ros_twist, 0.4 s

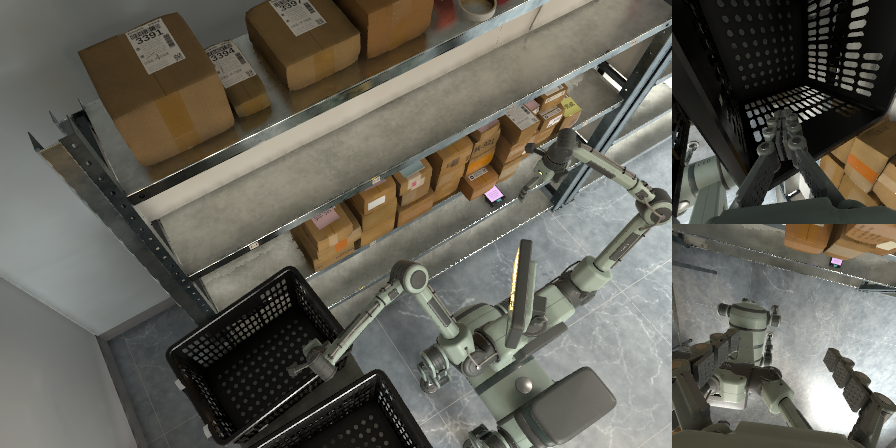R 356 -215 1255, 0 0 -100, 0 -100 0, 116. L 341 592 1076, 46 -10 -88, 88 18 43, 0. Camera -77 695 2669, 41 -21 -89, -51 -86 -4

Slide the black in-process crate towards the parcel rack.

right_twist: {linear: {x: 0.000, y: 0.000, z: 0.000}, angular: {x: 0.00, y: 0.00, z: 0.00}}
right_gripper: {position: 0.116}
left_twist: {linear: {x: -0.106, y: -0.014, z: -0.058}, angular: {x: 0.02, y: 0.51, z: -0.03}}
left_gripper: {position: 0.000}
